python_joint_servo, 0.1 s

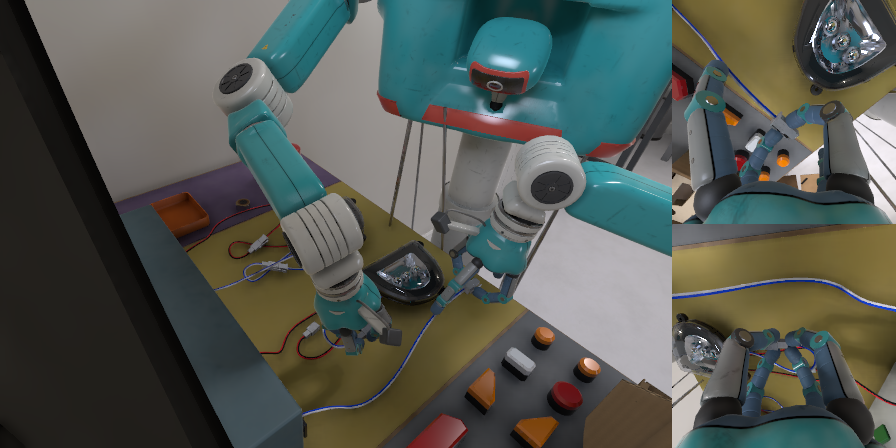R joints 54 23 -59 71 -107 84 -56, 452 -81 931, -19 20 -96, 26 -93 -25, 12, tips 0 -15 123, 11 0 121, 0 10 121, -15 0 123. L joints 42 24 -61 113 -131 94 -37, 325 46 964, 4 -17 -98, -49 -86 12, 9, tips 0 12 111, 76 0 121, 0 -11 111, -76 0 122. Torso joints 610. Base. Camera 774 15 1403, -71 -31 -63, -42 91 3
right.servo_j([0.943, 0.394, -1.028, 1.247, -1.861, 1.460, -0.972])
right.gripper.move(0.012)
right.move_thumb(0.000, -0.015, 0.123)
right.move_index(0.011, 0.000, 0.121)
right.move_middle(0.000, 0.010, 0.121)
right.move_ring(-0.015, 0.000, 0.123)
left.servo_j([0.732, 0.424, -1.068, 1.976, -2.293, 1.640, -0.654])
left.gripper.move(0.009)
left.move_thumb(0.000, 0.012, 0.111)
left.move_index(0.076, 0.000, 0.121)
left.move_middle(0.000, -0.011, 0.111)
left.move_ring(-0.076, 0.000, 0.122)
torso.move(0.610)
base.move(0.000, 0.000, 0.000)

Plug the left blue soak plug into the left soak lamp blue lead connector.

right.servo_j([0.863, 0.474, -0.923, 1.314, -1.732, 1.470, -0.888])
right.gripper.move(0.000)
right.move_thumb(0.000, -0.008, 0.119)
right.move_index(0.004, 0.000, 0.117)
right.move_middle(0.000, 0.004, 0.118)
right.move_ring(-0.002, 0.000, 0.117)
left.servo_j([0.732, 0.441, -1.009, 2.012, -2.264, 1.539, -0.732])
left.gripper.move(0.000)
left.move_thumb(0.000, 0.001, 0.103)
left.move_index(0.075, 0.000, 0.122)
left.move_middle(0.000, 0.006, 0.098)
base.move(0.000, 0.000, 0.001)
